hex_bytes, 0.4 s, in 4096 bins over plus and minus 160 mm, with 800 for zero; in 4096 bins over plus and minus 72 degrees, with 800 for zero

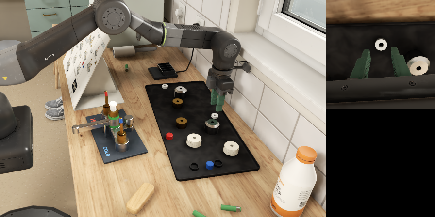R 215 612 936, 0 100 0, 28 0 -96, 35. Base. Camera 670, 2 56 83, 100 -4 0

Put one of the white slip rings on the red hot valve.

80D802983800800800ADC800800800
